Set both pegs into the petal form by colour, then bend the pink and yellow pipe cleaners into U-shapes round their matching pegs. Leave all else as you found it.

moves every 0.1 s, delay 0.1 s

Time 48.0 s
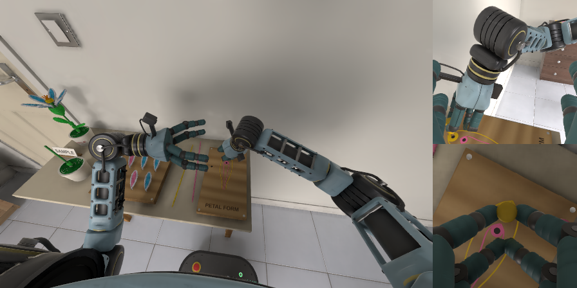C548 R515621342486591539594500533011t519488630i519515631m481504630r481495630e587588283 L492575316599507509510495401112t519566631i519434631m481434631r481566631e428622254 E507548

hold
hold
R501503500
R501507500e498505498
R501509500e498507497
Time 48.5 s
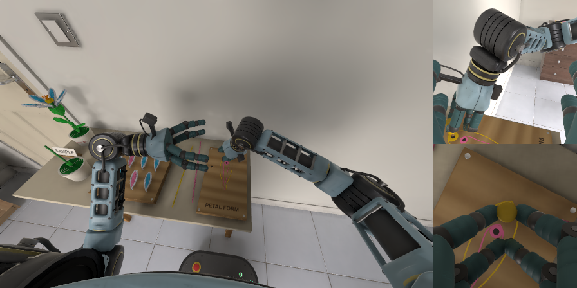C548 R516622343487591539594500533011t519488630i519515631m481504630r481495630e587588283 L492575316599507509510495401112t519566631i519434631m481434631r481566631e428622254 E507548

R500509499
R500506499
Rt500522488i500464478
hold
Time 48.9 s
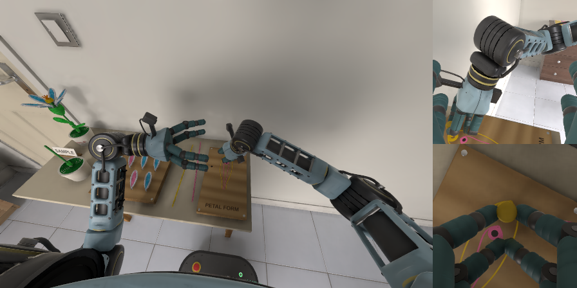C548 R516624343486591539594500533011t519488630i519515631m481504630r481495630e587590282 L492575316599507509510496401112t519566631i519434631m481434631r481566631e428622254 E507548

R500502499
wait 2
R500503499
R499506499
R499509499
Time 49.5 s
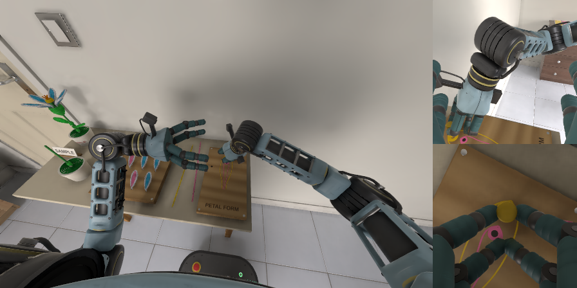C548 R516624343486591539594500533011t519488630i519515631m481504630r481495630e587590282 L492575316599507509510495401112t519566631i519434631m481434631r481566631e428622254 E507548

R500511498
R500512498
R500512499
R500507499
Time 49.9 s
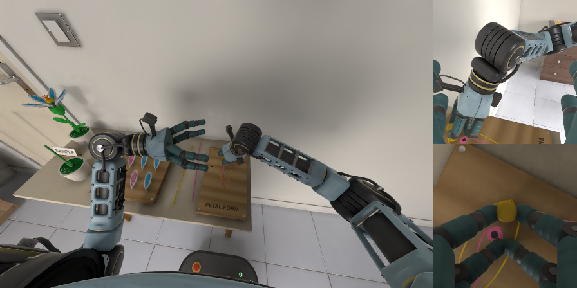C548 R516627343487591539594500533011t519488630i519515631m481504630r481495630e587591282 L492575316599507509510496401112t519566631i519434631m481434631r481566631e428622255 E507548

R500502499
R500501499
hold
hold
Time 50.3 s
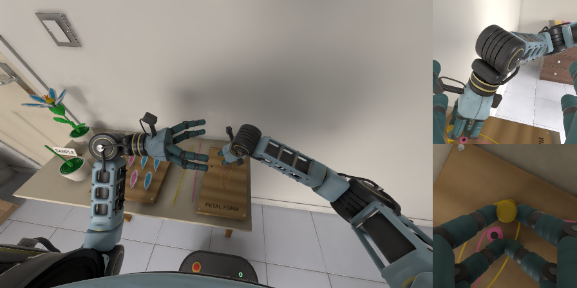C548 R516627343487591539594500533011t519488630i519515631m481504630r481495630e587591282 L492575316599507509510495401112t519566631i519434631m481434631r481566631e428622255 E507548

hold
Rt500511495i500480491m500483490r500517490 L495499500499499502500t500488500i500512500m500512500r500488500
Rt501500500i500499500m500499500r500499500 L488500502497497505500
Rt500498500i500502500m500502500r500498500 L477501505493494509500t500489500i500511500m500511500r500489500
R500500499t500496500i500504500m500504500r500496500 L469502508491492512500t500489499i500510499m500510499r500490499
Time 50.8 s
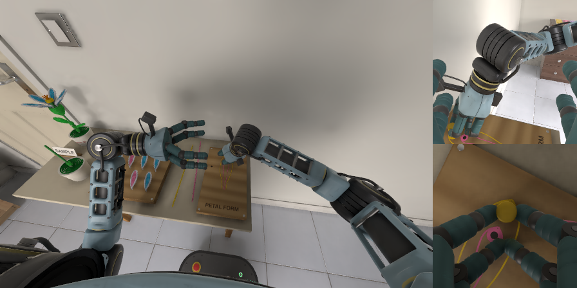C548 R515627343487591539594500533013t519487630i519516631m481505630r481493630e587591282 L490575316599510511511494401096t519556631i519443632m481443632r481557632e425621255 E507548

R500493499t499492500i500508500m500513500r500489500 L464503509488490515500t500489499i500511500m500511500r500489500
R501483499t500491501i500508500m500513501r500488501 L463505509486489517500t500489494i500511496m500511496r500489496
R508472500t500495501i500504500m500511501 L466507507485488517500t500486486i500512489m500512489r500488489
R519467501i500499500 L470508507485487517500t500484482i500515484m500515484r500485484e473484510
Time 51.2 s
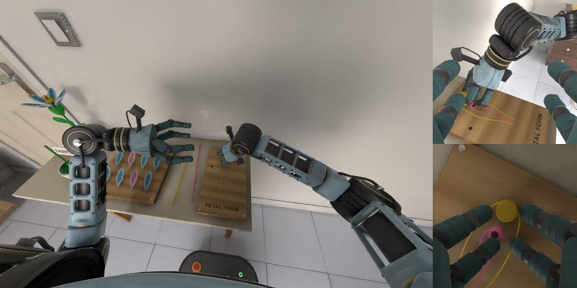C548 R516625342486591539594500533029t519479631i519524631m481516631r481483631e587589282 L479577320594528519524484404071t519543628i519455630m481455630r481545630e416616259 E507548

R535474503500501499500t500501500i500497500m500503500r500497500 L475510506484487516500t500487486i500515484m500515484r500485484
R547487504m500502500 L478511505484487516500t500491490i500512487m500512487r500488487
R542507503 L482513504483487516500t500497497i500508492m500508492r500492492
R528521502499500500500 L484514504483487515500t500498497i500503496m500503496r500497496
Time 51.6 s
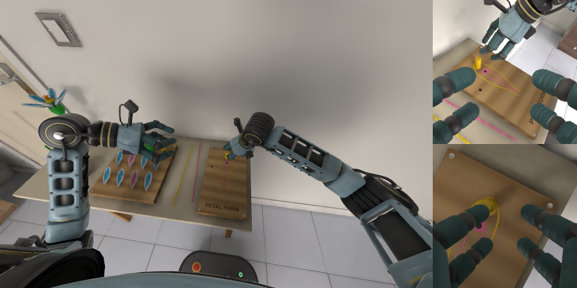C548 R526618343487591539595499532027t519479631i519522631m481520631r481480631e596586279 L470581322584548525540473413039t519527611i519472613m481472613r481528613e408612261 E507548

R514527500 L487516504483486515500t500499500i500500499m500500499r500500499
R505525500 L488517504483486514500t500497498i500503499m500503499r500497499
R502517499 L491518504484486514500t500499500i500501500m500501500r500499500e476476510
L493518504484485514500t500498499i500503499m500503499r500497499e475473511
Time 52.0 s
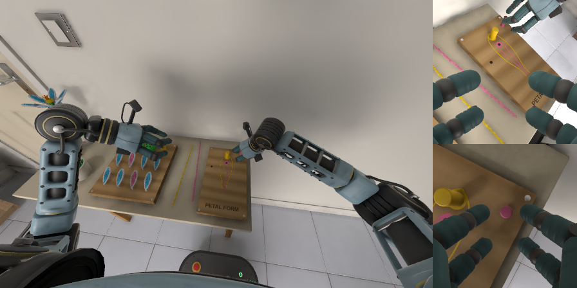C548 R531625344487592538595500532026t519479631i519521631m481521631r481479631e598588276 L466586324572565525558466426034t519524609i519474611m481474611r481526611e401606264 E507548

L496519503484485514500t500501500i500500499m500500499r500500499
L497519503484485514500
L500520503484485514500e485472519
L502521503484485515500e489473522
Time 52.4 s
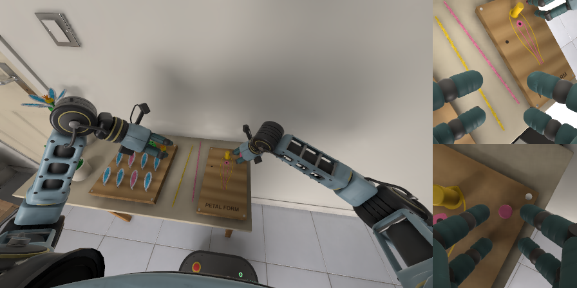C548 R531627344487592538595500532026t519479631i519521631m481521631r481479631e598588276 L464593325556579523574464443034t519525609i519475610m481475610r481525610e395598269 E507548

L504522503485484515500e494475524
L506523503486484515500e499477527
L509523503486484515500e503478530
L512524503487485516500e509480533
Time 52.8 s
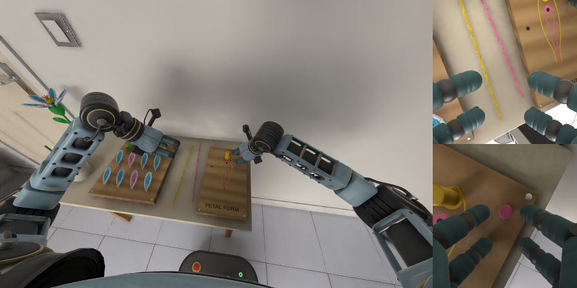C548 R531627344487592538595500532026t519479631i519521631m481521631r481479631e598589276 L465600326539591516588469462034t519525609i519475610m481475610r481525610e394590277 E507548

L515525503487485516500e516484535
L519526502488485517500e523487536
L525529500489485518500e530490538
L527532500491486519500e534490537
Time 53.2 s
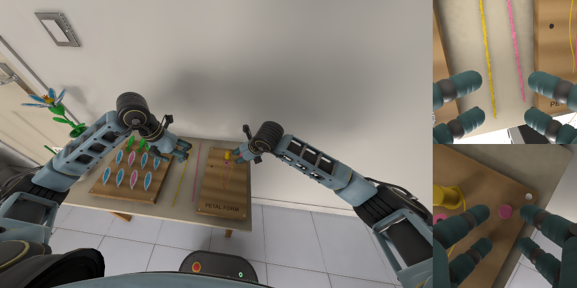C548 R531627344487592538595500532026t519479631i519521631m481521631r481479631e598588276 L469609327520598507597482482034t519525609i519475610m481475610r481525610e400585288 E507548

L525541499493489516500e528490530
L520546499495492512500e521493520
L511545499497495507500
L505536498
